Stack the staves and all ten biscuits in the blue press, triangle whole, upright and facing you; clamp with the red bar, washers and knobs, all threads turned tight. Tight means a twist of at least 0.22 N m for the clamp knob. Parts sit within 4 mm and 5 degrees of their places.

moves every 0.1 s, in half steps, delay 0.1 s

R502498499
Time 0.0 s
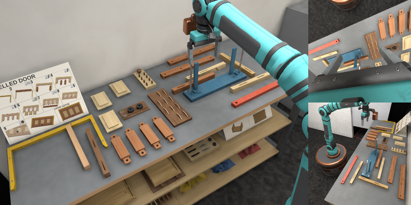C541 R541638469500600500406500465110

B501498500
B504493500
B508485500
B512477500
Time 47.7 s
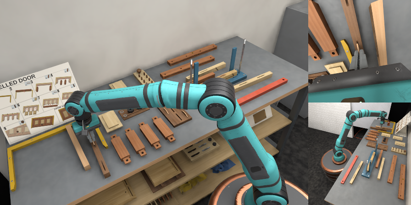C541 R409716434500600500411500454003

hold
R504504499
R504512499
R504520499
R503524497
R502518499
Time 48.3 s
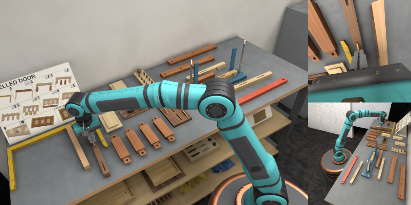C541 R409718434500600500411500454003

hold
hold
hold
R502498499500500500515
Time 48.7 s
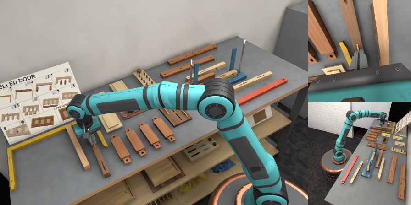C541 R409721434500600500411500454003

hold
hold
hold
R504494499
R506480501
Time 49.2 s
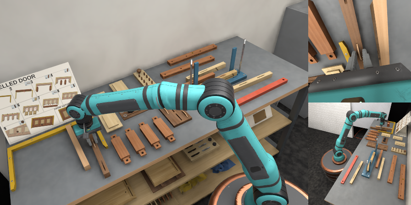C541 R409721434500600500411500454018

R515464506
R545456523
R580456546
R613466565
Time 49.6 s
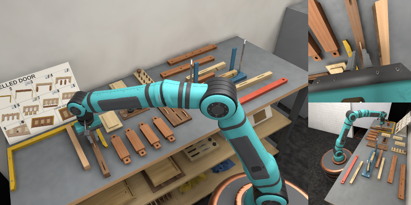C541 R412716436500600500411500453018

R633476576
R642486580
R646492582
R647494583
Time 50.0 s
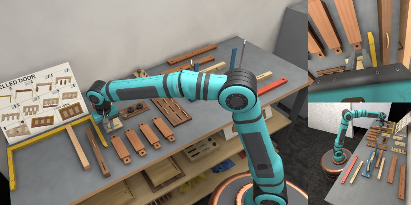C541 R432713447500600500411500454018

R647496583
R647496583
R647496583
R647498583502498499500
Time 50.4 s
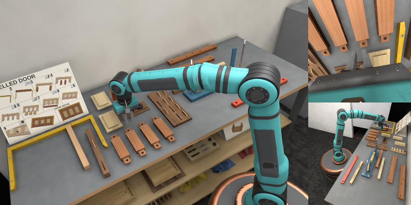C541 R454713461500600499411499454018

R647500583
R647504583
R646508582
R636516577
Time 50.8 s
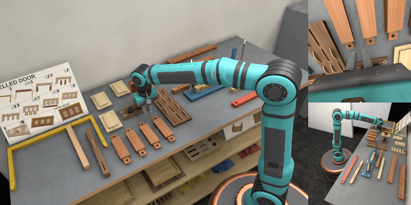C541 R477713474500600499412500453018

R623524570
R593530553
R563532536
R534524519
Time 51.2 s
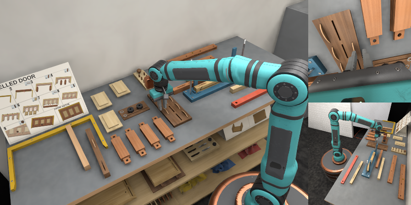C541 R494717484500600499412500453018

hold
hold
hold
hold
R503510500
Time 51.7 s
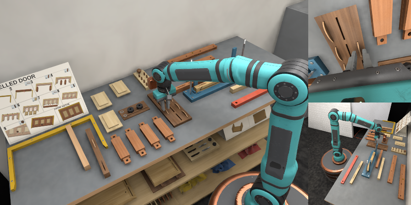C541 R497720486500600500412500453018

R503520500
R503524500
R502518499
R502510499
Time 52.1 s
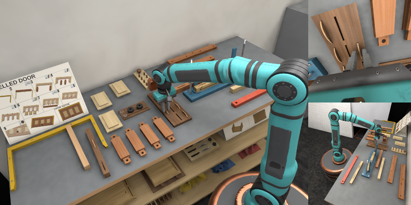C541 R497723486500600500412500453018

hold
hold
hold
R503498500501500502482
hold
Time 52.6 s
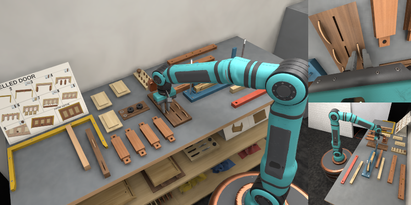C541 R497724486500600500412500453018

hold
hold
R503488497
R503476497
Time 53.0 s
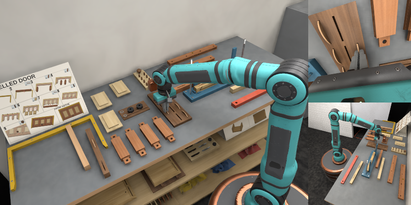C541 R497724486500600500412500453003

R497454490
R485434479
R463428455
R441436429
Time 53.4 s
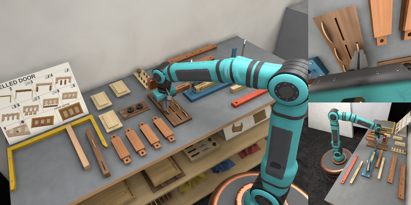C541 R496719485500600501412500453003

R422452406
R411468392
R406478386
R406486383
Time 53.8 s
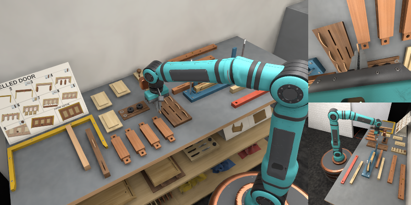C541 R486711473500600501412501453003

R406492383
R406494383
R404498384
R404498384
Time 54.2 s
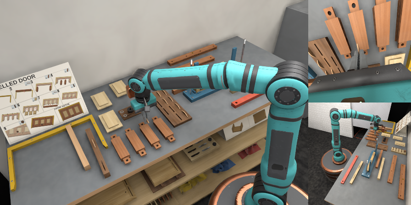C541 R471709455500600501412501453003

R403498383497502500500
R405498382
R403500383
R404500384498500501500
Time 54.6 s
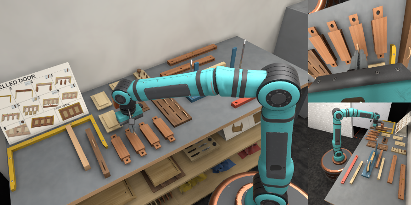C541 R456709437501600501412501453003

R404504384
R404506384
R407512385
R412518391
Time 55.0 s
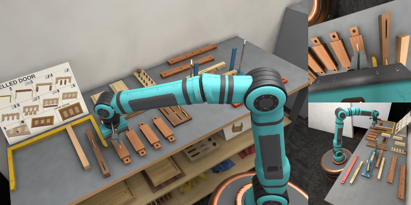C541 R441710420501600501412501453003

R426524408
R445532431
R467528457
R484518477
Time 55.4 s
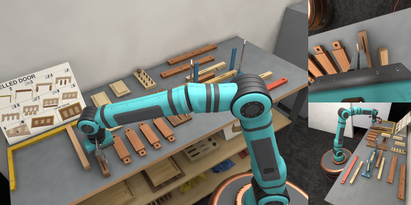C541 R428714404501600500412501453003

hold
hold
hold
hold
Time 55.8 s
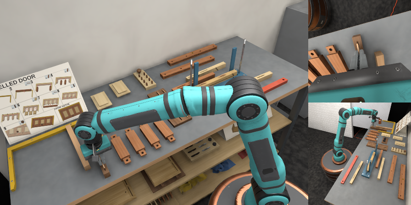C541 R426716402500600500412500453003

R503506500
R503514500
R503522500
R500524500
R502518499
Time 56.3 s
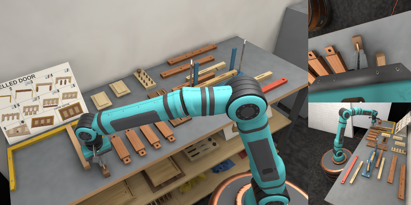C541 R426719402500600500412500453003

R502510499
hold
hold
hold
R503498500500500500537
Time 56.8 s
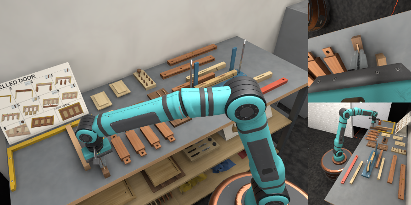C541 R426721402500600500412500453003

hold
hold
hold
R502494499
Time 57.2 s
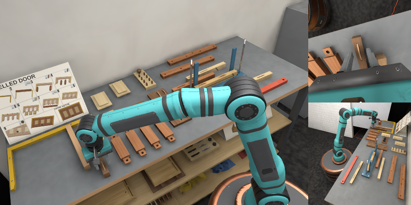C541 R426721402500600500412500453040

R500484503
R495474509
R482470535
R469474562
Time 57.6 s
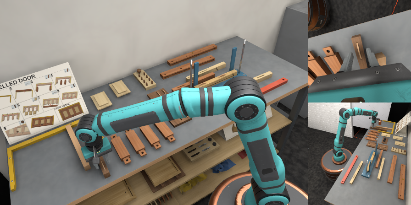C541 R426719402500600500412500453040

R458484581
R458496584
R467506566
R479512546
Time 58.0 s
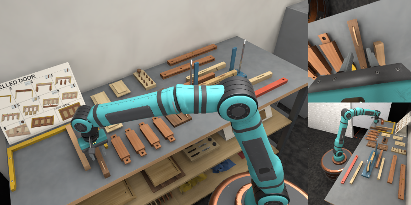C541 R420717413500600500411500453040

R489510525
hold
hold
R503498500
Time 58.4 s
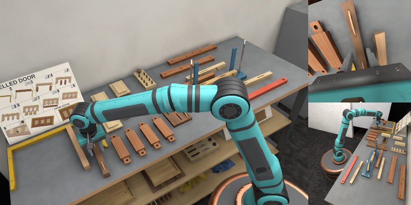C541 R417719419500600500412500453040

hold
hold
R502514499
R502530499
R502542499
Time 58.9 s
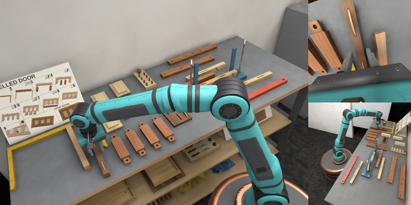C541 R417720419500600500412500453040

R503542497
R502530499
R503520500
R503510500
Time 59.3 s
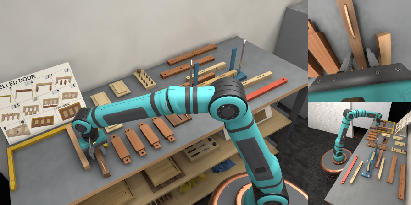C541 R417726419500600500412500453040

hold
hold
R502496499501500502460
hold
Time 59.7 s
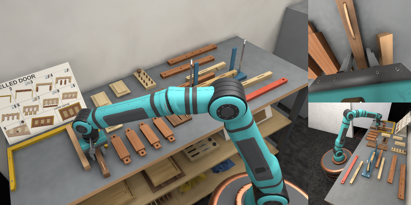C541 R417728419500600500412500453039

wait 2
R502494499
R502480499
R504460499
R516432507500498500500
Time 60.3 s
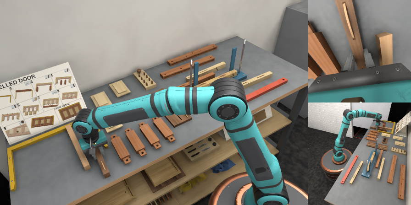C541 R417727419500600500412500453026

R534414516500496500500
R566416536500490500500
R597432555500484500500
R621454568500480500500
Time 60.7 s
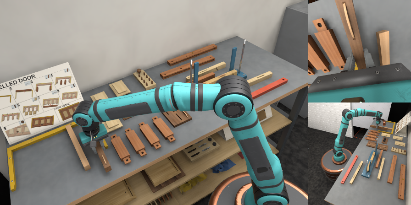C541 R421717421500600500412500452026

R632470575500476500500
R636482577500474500500
R636488577502472499500
R636490577502470499500
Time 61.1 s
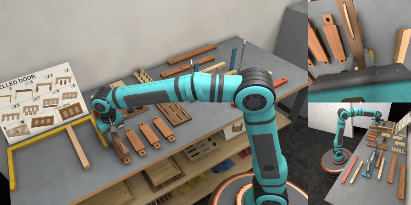C541 R440711432500600499419499441026

R636492577502470499500
R635492575502468499500
R635492575500468500500
R634492574501466502500
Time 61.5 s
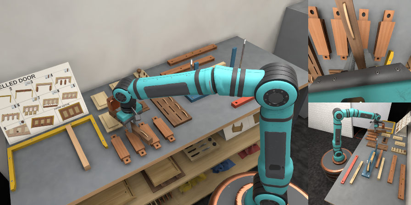C541 R460710444500600500430500429026

R632492575501464502500
R632494575503464500500
R631494573502464499500
R632494572502464499500
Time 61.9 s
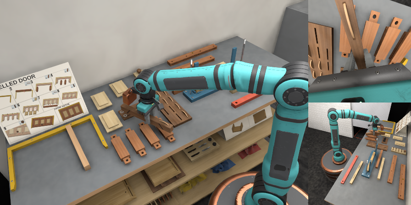C541 R481710456499600499444499417026

R633492569502462499500
R633492569502462499500
R633492569502462499500
R634494568502462499500
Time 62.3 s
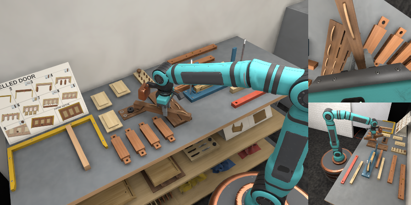C541 R501709467499600500462499407026

R636492567500462500500
R636492564500462500500
R636492564502462499500
R636492564502464499500
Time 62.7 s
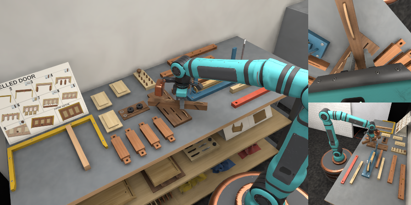C541 R521709478499600499482499402026

R638494563502464499500
R639492561502464499500
R639492559502464499500
R641492560502466499500
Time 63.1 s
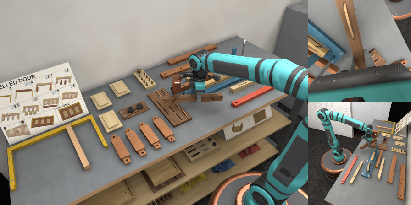C541 R542708488499600499502499400026

R639492561502466499500
R637494568502468499500
R633494576500468497500
R627496590500470497500
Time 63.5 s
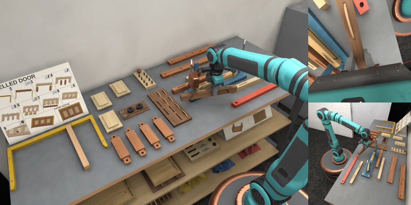C541 R564707498499600500521500402026

R614498603500472497500
R588498622502474499500
R560500635502476499500
R526502635502478499500
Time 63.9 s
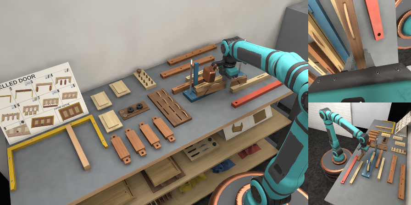C541 R582707512499600500536500407026

R501504624500482497500
R485504598502486499500
R479502572
R485500541
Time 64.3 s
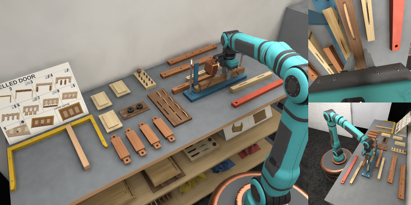C541 R584708532500600499546499411026

R490498519500498500500
hold
hold
hold
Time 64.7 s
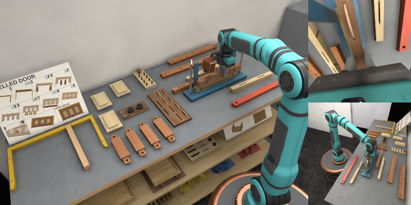C541 R582708537500600500547500412026

hold
hold
hold
R499496498
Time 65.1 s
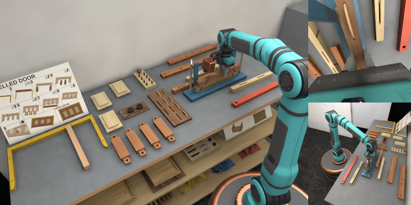C541 R582708538500600500548500412026

R497496497
hold
hold
hold
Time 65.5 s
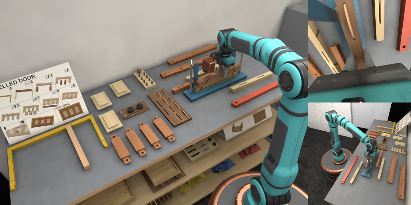C541 R582708537500600500548500412026

hold
R492502512
R485506523
R483508527
R485508520
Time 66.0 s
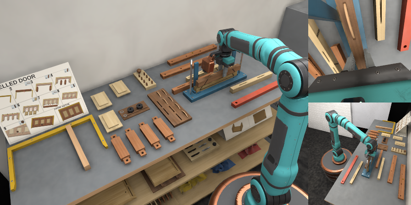C541 R581709539500600500548500412026

R492506509501500502500
R495508504
R498510501
R500514500
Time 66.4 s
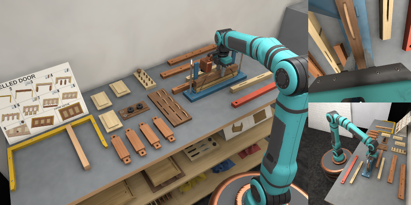C541 R579711542500600500548500412026

R502514499
R500512497
R500508497
hold
